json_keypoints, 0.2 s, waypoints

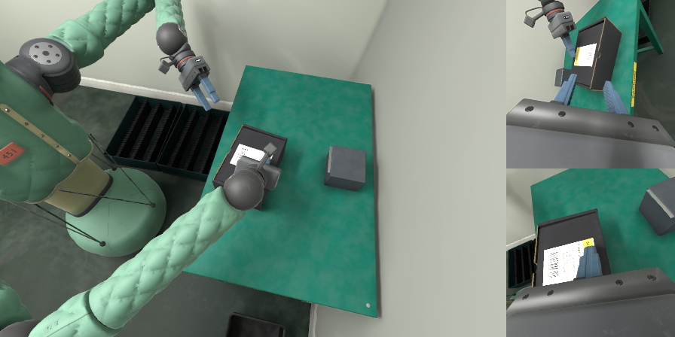R 826 279 121, -5 77 -64, 100 6 0, 0. L 600 356 185, 77 -38 -52, -57 -4 -82, 50. Base. Camera 937 -53 733, -20 42 -88, 90 44 1
{"right": {"points": [831.4, 187.3, 197.4, 815.7, 278.8, 120.6, 835.7, 280.0, 120.6]}, "left": {"points": [507.5, 401.6, 247.2, 579.7, 354.8, 156.5, 619.6, 357.5, 214.0]}, "base": [0.0, 0.0, 0.000]}

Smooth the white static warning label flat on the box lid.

{"right": {"points": [829.9, 175.7, 225.6, 802.2, 266.2, 148.6, 846.1, 268.9, 148.5]}, "left": {"points": [506.4, 401.2, 247.5, 578.8, 354.5, 157.0, 618.6, 357.1, 214.5]}, "base": [0.0, 0.0, 0.001]}
